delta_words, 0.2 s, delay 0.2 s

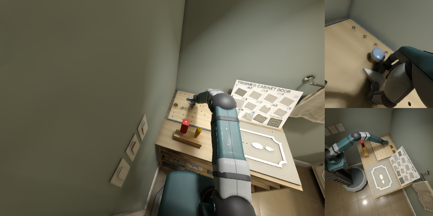R 267 820 702, -13 99 4, 30 0 95, 13, tips 18 27 107, 18 65 108, 6 44 66. Base. Camera 837, 0 78 62, 100 0 0

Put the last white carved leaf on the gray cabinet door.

R right 3 up 23 near 4 close 13t500504498i501494498m500500497
